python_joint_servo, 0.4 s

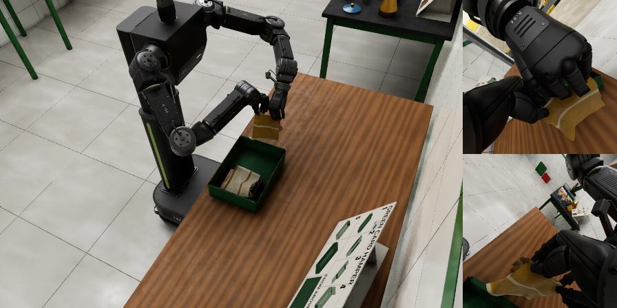R joints 53 33 -64 114 72 -68 -22, 421 7 1003, 8 2 -100, 0 100 2, 0, tips 12 28 105, 19 41 105, 4 42 106, -11 39 103, -23 40 92. L joints 68 30 -76 94 88 -58 -35, 499 -1 1003, 7 -2 -100, 0 100 -2, 0, tips 13 -30 105, 19 -42 106, 4 -42 105, -11 -38 102, -23 -40 92. Torso joints 811. Base. Camera 924 -1051 2075, -35 56 -75, 89 46 -7
right.servo_j([0.922, 0.568, -1.116, 1.986, 1.249, -1.179, -0.382])
right.gripper.move(0.000)
right.move_thumb(0.012, 0.028, 0.105)
right.move_index(0.019, 0.041, 0.105)
right.move_middle(0.004, 0.042, 0.106)
right.move_ring(-0.011, 0.039, 0.103)
right.move_little(-0.023, 0.040, 0.092)
left.servo_j([1.183, 0.530, -1.333, 1.646, 1.540, -1.021, -0.608])
left.gripper.move(0.000)
left.move_thumb(0.013, -0.030, 0.105)
left.move_index(0.019, -0.042, 0.106)
left.move_middle(0.004, -0.042, 0.105)
left.move_ring(-0.011, -0.038, 0.102)
left.move_little(-0.023, -0.040, 0.092)
torso.move(0.811)
base.move(0.000, 0.000, 0.000)

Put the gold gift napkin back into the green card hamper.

right.servo_j([0.870, 0.530, -1.159, 1.926, 1.181, -1.120, -0.410])
right.move_thumb(0.013, 0.041, 0.101)
right.move_index(0.017, 0.034, 0.102)
right.move_middle(0.004, 0.038, 0.104)
right.move_ring(-0.011, 0.038, 0.102)
left.servo_j([1.140, 0.554, -1.370, 1.614, 1.547, -0.965, -0.680])
left.move_thumb(0.014, -0.042, 0.101)
left.move_index(0.017, -0.035, 0.103)
left.move_middle(0.004, -0.038, 0.103)
